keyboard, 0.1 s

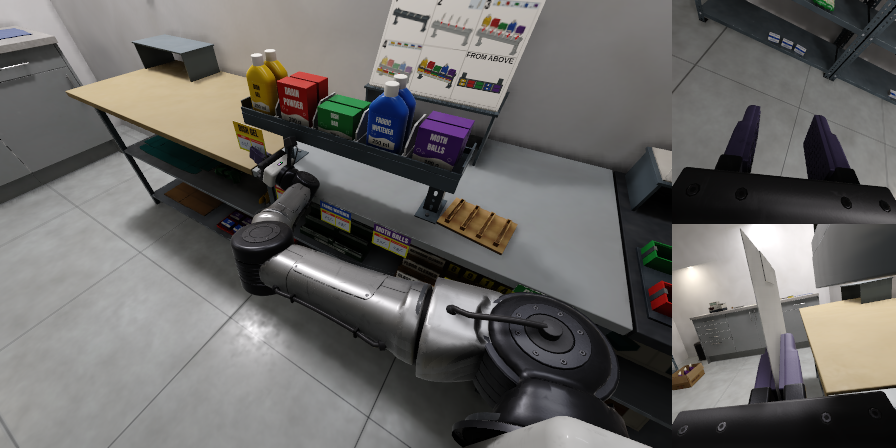R -228 414 681, -80 -34 50, 53 2 85, 0. L -245 546 -798, -37 46 -81, -93 -13 35, 44. Base. Head -69 46. Camera 1348, 0 72 70, 100 0 0

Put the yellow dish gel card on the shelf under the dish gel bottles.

R> d5 w8
